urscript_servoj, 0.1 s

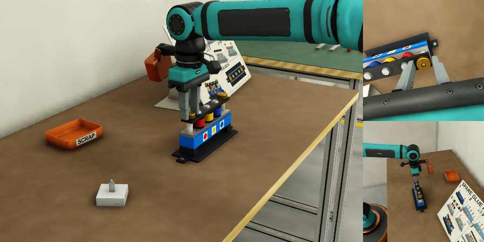R joints 23 -7 104 0 82 -6, 545 -207 121, 0 0 -100, 30 96 0, 35. Camera 205 878 573, 29 -87 -39, -95 -31 -1
servoj([0.4047, -0.1171, 1.8228, 0.0043, 1.4364, -0.1043])
rq_move(174)

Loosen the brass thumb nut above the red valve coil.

servoj([0.4024, -0.1186, 1.8248, -0.0003, 1.4332, 0.5102])
